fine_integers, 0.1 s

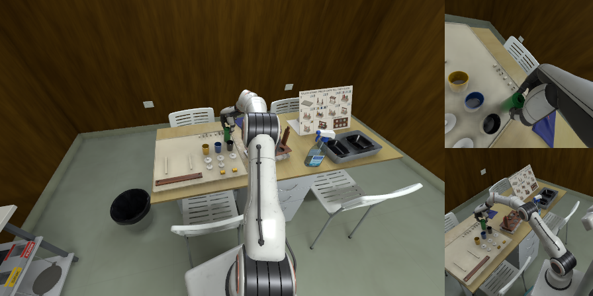R 818 -268 111, -1 1 -100, 98 19 0, 23, tips 21 35 176, 22 96 177, 9 61 101, -14 57 90, -30 56 81. Base. Head -24 43. Camera 19 122 794, 66 -29 -69, -40 -91 0
81835,-26800,11098,-19969,-24155,-5,2263,2148,3461,17617,2199,9601,17744,893,6107,10096,-1371,5684,9006,-2967,5555,8093,0,0,0,-4166,7588

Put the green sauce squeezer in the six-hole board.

80418,-28810,13590,-20031,-24230,97,763,2245,4838,17331,2300,8301,17444,893,6107,9596,-1376,5694,8693,-2910,5656,7788,1,-23,-4,-4182,7586
